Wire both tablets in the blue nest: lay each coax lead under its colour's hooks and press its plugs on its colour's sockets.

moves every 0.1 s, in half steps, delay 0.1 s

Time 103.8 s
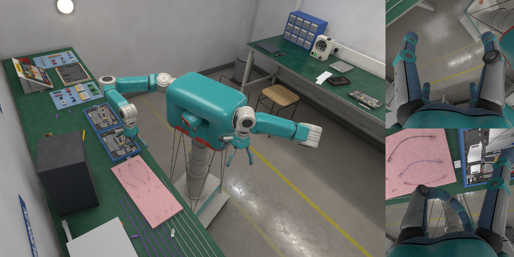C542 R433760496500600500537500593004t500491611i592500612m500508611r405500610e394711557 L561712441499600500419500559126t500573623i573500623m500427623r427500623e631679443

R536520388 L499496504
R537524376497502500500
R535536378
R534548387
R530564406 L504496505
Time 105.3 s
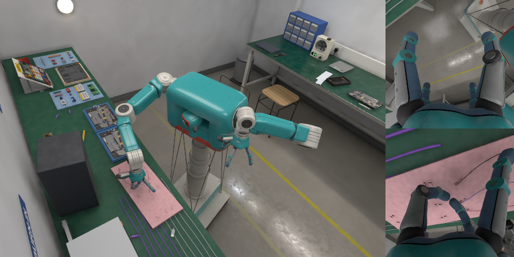C542 R447787448500600500540500592004t500491611i592500612m500508611r405500610e424725517 L561712442499600500420500559126t500573623i573500623m500427623r427500623e631679443

R462522522500510500500
R477522515500506500500
R491520506
hold
R502502501
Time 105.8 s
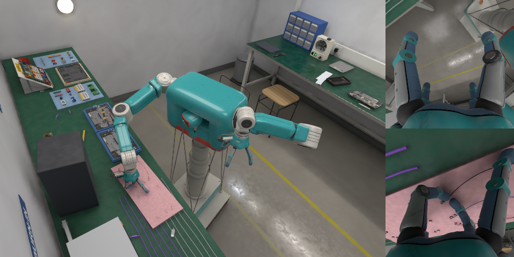C542 R439794452500600500546500589004t500491611i592500612m500508611r405500610e419729521 L561712442499600500420500559126t500573623i573500623m500427623r427500623e631679443

hold
Rt500505500m500495500r499500499
hold
Rt500503500m500497500
Rt500501499i504500497m500498499r499500499
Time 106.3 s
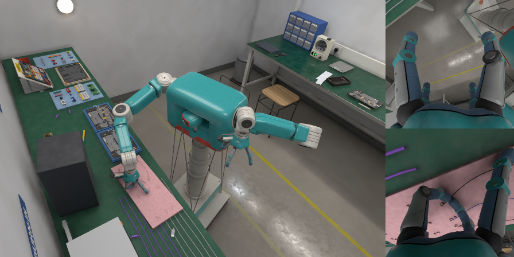C542 R439794452500600500546500589000t500495612i592500612m500506612r405500610e420729521 L561712442499600500420500559126t500573623i573500623m500427623r427500623e631679443

R496496499t500502498i503500497m500497498r500500499
R489496495t500502499i502500498
R486496495
R486498502i498500501r498500499
R488498504t500500499i499500501m500499499
